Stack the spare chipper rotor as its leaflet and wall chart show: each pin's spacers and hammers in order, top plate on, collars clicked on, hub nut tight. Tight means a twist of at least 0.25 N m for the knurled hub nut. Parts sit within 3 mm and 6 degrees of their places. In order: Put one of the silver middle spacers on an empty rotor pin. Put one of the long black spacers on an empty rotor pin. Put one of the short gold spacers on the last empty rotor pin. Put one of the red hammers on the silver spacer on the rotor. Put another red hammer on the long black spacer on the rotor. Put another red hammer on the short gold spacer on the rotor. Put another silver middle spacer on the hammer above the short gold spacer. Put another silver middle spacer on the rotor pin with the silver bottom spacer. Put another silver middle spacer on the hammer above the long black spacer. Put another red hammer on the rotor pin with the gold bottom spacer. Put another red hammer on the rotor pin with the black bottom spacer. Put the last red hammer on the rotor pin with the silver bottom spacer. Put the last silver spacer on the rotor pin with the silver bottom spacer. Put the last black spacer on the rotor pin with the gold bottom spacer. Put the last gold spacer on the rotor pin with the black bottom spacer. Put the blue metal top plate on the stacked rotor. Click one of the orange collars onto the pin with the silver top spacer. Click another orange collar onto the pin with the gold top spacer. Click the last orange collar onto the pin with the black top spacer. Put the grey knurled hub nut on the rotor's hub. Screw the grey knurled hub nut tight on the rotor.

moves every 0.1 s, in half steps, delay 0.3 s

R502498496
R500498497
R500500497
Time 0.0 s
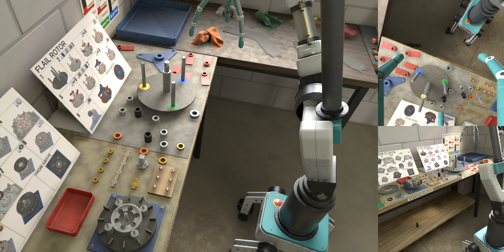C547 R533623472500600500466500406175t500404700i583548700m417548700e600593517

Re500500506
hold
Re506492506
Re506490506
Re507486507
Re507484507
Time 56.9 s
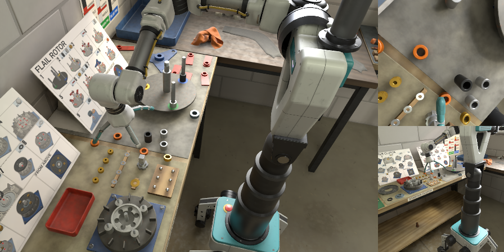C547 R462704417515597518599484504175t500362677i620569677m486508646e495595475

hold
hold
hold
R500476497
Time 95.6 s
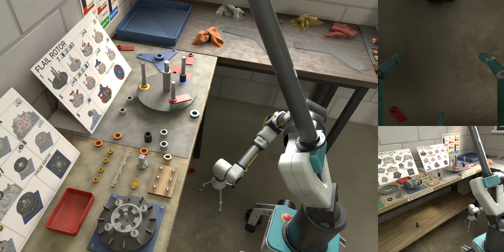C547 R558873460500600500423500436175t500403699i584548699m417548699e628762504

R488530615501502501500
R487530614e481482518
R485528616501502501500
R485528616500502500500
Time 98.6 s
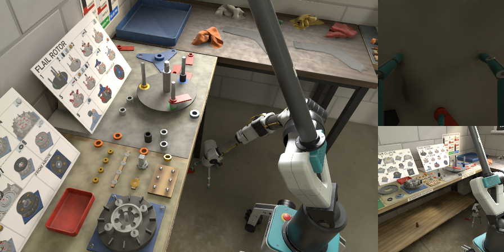C547 R549905516500600500421500439175t500403699i584548699m417548699e610763501

R568498478
R568498478
R568498478
R565496481m502499501
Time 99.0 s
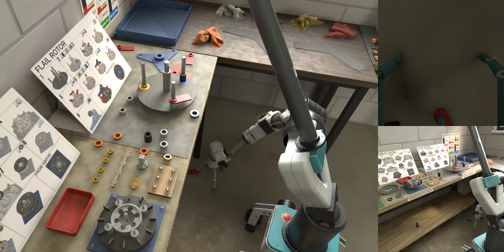C547 R559905513500600500421500439175t500403699i584548699m416549699e619762504

R556496483
R538496488
Rm502499501
hold
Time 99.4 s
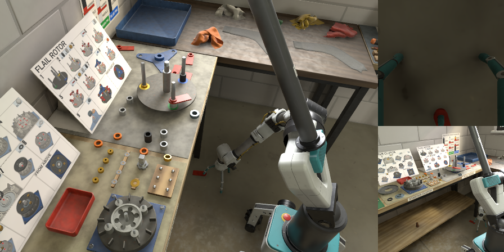C547 R571905510500600500421500439175t500403699i584548699m416549699e628760506

hold
Rm501499500
hold
Rm501499500
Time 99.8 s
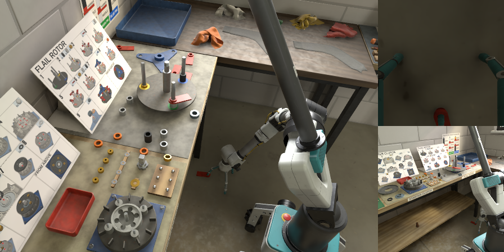C547 R575905508500600500421500439175t500403699i584548699m417548700e632759507

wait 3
Rm499500500
R500486500
R500466500
R493450505500508500500
R481446510500526500500
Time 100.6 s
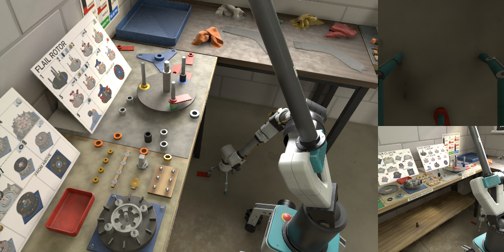C547 R576905508500600500421500439175t500403699i584548699m417548700e632759507

R461456516500550500500
R440470525500574500500
R438482525500576500500
R458490517500554500500
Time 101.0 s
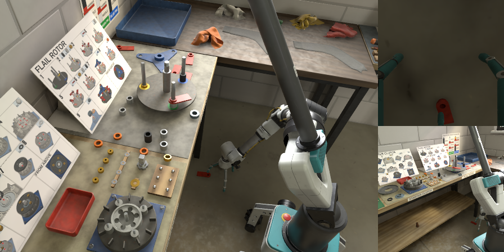C547 R574897509500600500416500446175t500403699i584548699m417548700e635755510

hold
R497496503
hold
hold
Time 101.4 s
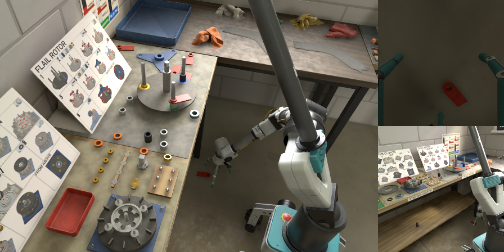C547 R565895513500600500402500481175t500403699i584548699m416548700e631758508

R489498503500508497500t500505500i495497500m504498500
R478502507498518493500t500511500i490494500m509495500
R465504512498528490500t500512500i490494500m510495500
R464506516499532489500t500512500i490494500m509495500
R461506516501534487500t500512500i490494500m509495500e426520477
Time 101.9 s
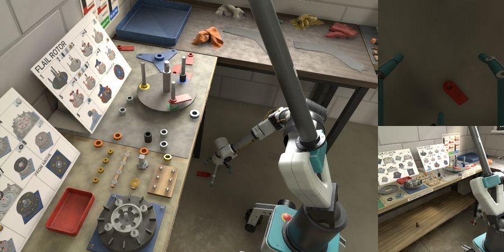C547 R564895514500600500401500483175t500405699i582547700m418547700e631758507

R461504516501534487500t500512500i490494500m509495500
R464504513502530489500t500512500i490494500m509495500
R469502510502526489500t500512500i490494500m509495500
R481500507501518493500t500512500i490494500m509495500
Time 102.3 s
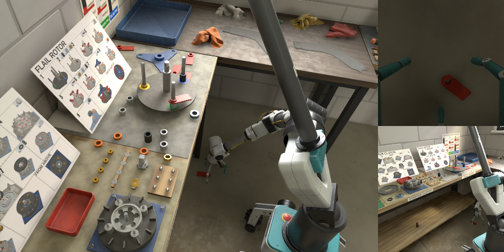C547 R559896516506600498400506501143t500423700i567539700m432539700e622761504

Rt500512500i490494500m509495500
Rt500512500i489494500m509495500
Rt500512500i489494500m509494500
Rt500512500i489494500m510494500
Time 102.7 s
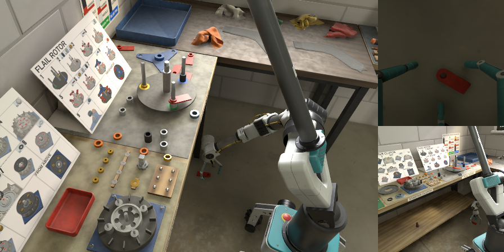C547 R553897518512599497402513517113t500439700i554531700m444533700e611763501

Rt500512500i490494500m510494500
Rt500505500i496498500m510494500
Rt500503500i496498500m509495500
Ri497498500m505498500
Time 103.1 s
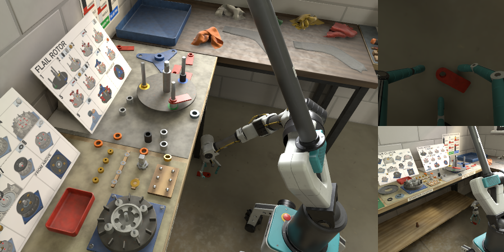C547 R553897518513599497403513519081t500456700i540523700m456525700e611763501

Rt500504499i496497499m504498499
R501506499t500501500i498499500m502499500
R501522499501500499500m501499500
R500532497
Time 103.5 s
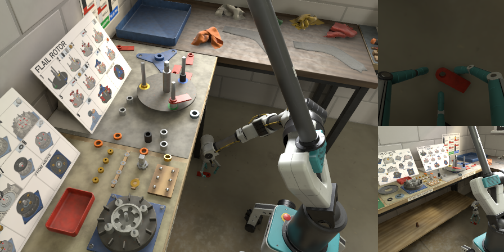C547 R553897518513599497403513519063t500463700i533519700m467519700e611763501

R500532500
R500524500
hold
hold
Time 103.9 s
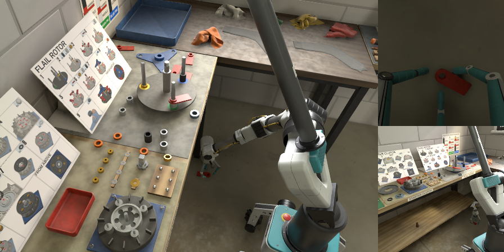C547 R553901518513599497403513519060t500464700i531518699m469518700e608765498

hold
hold
hold
hold
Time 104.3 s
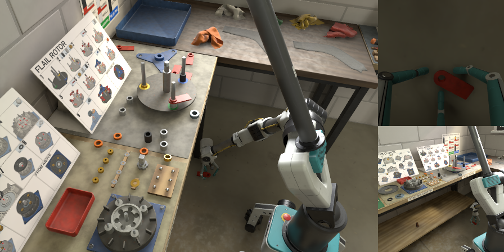C547 R553904518513599498403514519060t500464700i531518700m469518700e604766495

R501494499
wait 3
R501496499t500503500i498499500m503498500
R501498499t500509500i493496500m508496500
Rt500512500i490494500m511494500
Rt500512500i490494500m511494500
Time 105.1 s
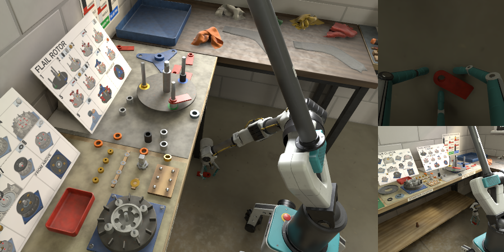C547 R553904518513599498403513519060t500464700i531518700m469518700e604766495

Rt500502500i498499500m502499500
Rt500507497i489494496m511494496
Rt500520492i472484488m528484488
Rt500532487i457476479m543476478
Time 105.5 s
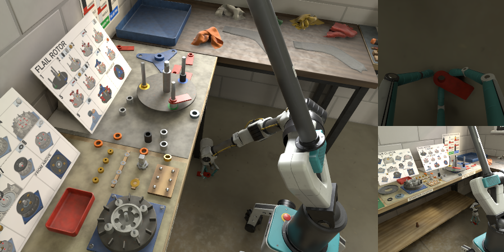C547 R553904518513599498403513519037t500477700i523513700m479512700e604766495

Rt500530487i456478478m544477477
Rt500519492i455485479m545484478
R500490500t500483509i509510507m491511507
R501482499
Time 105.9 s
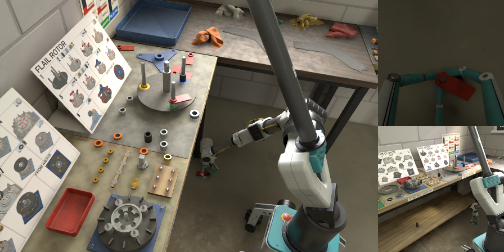C547 R553905518513599498403513519022t500489695i520505697m480505698e604766495

R501468499
R503456500m496503501
R503448500t500499500
R501448499
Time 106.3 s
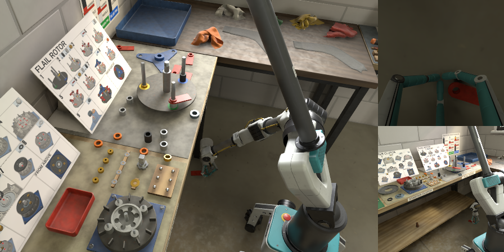C547 R553904518513599498403513519015t500486698i512506698m488506698e605766495

R500462500
hold
hold
hold
